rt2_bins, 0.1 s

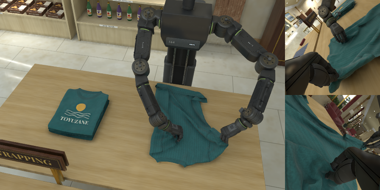R 532 51 832, 9 17 -98, -30 94 14, 0, tips 14 30 105, 19 43 106, 3 41 107, -11 38 102, -23 40 92. L 559 288 931, 0 0 -100, -36 93 0, 0, tips 11 -38 104, 18 -40 105, 3 -41 107, -11 -38 102, -24 -40 92. Base. Camera 1432 15 2055, -69 -13 -71, -20 98 1

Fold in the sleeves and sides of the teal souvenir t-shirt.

0 128 129 128 128 128 129 255 127 119 133 129 137 132 127 135 130 128 132 129 127 132 129 128 128 128 128 128 128 255 128 128 128 128 128 128 128 128 128 128 128 128 128 128 128 128 128 128
